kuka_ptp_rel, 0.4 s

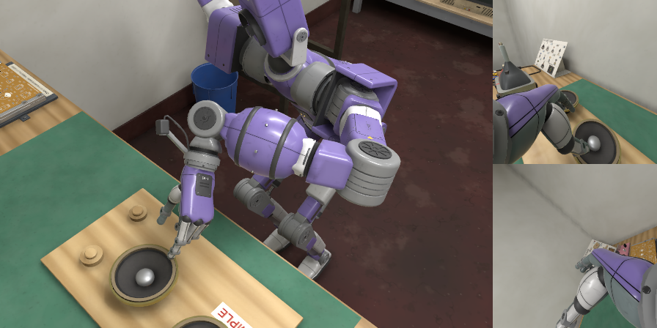R joints 53 121 47 127 -104 72 -22, 467 -233 474, 89 45 -8, 45 -89 -4, 96, tips 15 -12 123, 21 106 124, 4 106 125, -13 107 122. L joints 153 42 -93 109 60 -99 139, 639 175 170, 53 -22 -82, -39 -92 -1, 43, tips 15 -7 124, 15 -87 126, 6 -43 74, -10 -40 66. Torso joints 182. Base. Camera 874 630 863, -48 -50 -72, -72 69 0

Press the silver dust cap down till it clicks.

R: PTP_REL {A1 -0.03, A2 0.05, A3 0.01, A4 -0.02, A5 0.00, A6 -0.02, A7 0.02}
L: PTP_REL {A1 2.08, A2 5.40, A3 2.93, A4 7.64, A5 0.27, A6 -1.87, A7 2.40}
L: GRIP(47.3)
